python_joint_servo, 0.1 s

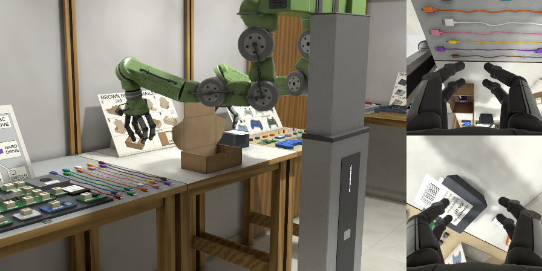R joints 8 23 45 39 129 136 85, 612 -275 108, -1 0 -100, 81 58 -1, 90, tips 18 -53 146, 18 53 146, -18 53 147, -18 -53 146. L joints 30 -9 90 29 126 155 -91, 467 365 156, 0 -21 -98, 100 -1 0, 34, tips 18 25 146, 18 -25 147, -18 -25 147, -18 25 146. Torso joints 707. Base. Camera -910 1569 500, 66 -73 -18, -74 -67 0
right.servo_j([0.145, 0.402, 0.777, 0.678, 2.252, 2.370, 1.483])
right.gripper.move(0.090)
right.move_thumb(0.018, -0.053, 0.146)
right.move_index(0.018, 0.053, 0.146)
right.move_middle(-0.018, 0.053, 0.147)
right.move_ring(-0.018, -0.053, 0.146)
left.servo_j([0.517, -0.165, 1.567, 0.511, 2.196, 2.697, -1.597])
left.gripper.move(0.034)
left.move_thumb(0.018, 0.025, 0.146)
left.move_index(0.018, -0.025, 0.147)
left.move_middle(-0.018, -0.025, 0.147)
left.move_ring(-0.018, 0.025, 0.146)
torso.move(0.707)
base.move(0.000, 0.000, 0.000)

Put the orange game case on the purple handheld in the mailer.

right.servo_j([0.144, 0.400, 0.780, 0.679, 2.250, 2.372, 1.482])
right.move_thumb(0.018, -0.054, 0.146)
right.move_middle(-0.018, 0.053, 0.146)
left.servo_j([0.517, -0.167, 1.569, 0.510, 2.195, 2.697, -1.598])
left.move_middle(-0.018, -0.026, 0.148)
base.move(0.048, -0.012, 0.001)
